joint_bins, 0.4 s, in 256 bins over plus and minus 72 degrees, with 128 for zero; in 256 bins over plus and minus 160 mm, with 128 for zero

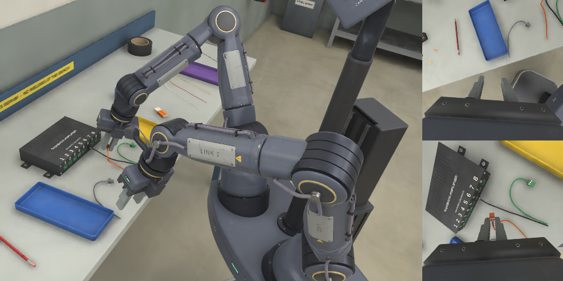R joints -109 -18 -118 115 -60 49 123, 417 -387 70, 25 -17 -95, -95 15 -28, 11. L joints -26 29 21 98 -35 52 -8, 436 -63 163, 29 -21 -93, -91 -37 -20, 39. Torso joints 480. Camera 626 579 854, -40 -70 -59, -91 39 16

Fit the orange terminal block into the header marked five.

125 119 131 125 118 137 86 1 128 128 128 128 128 128 128 89 128
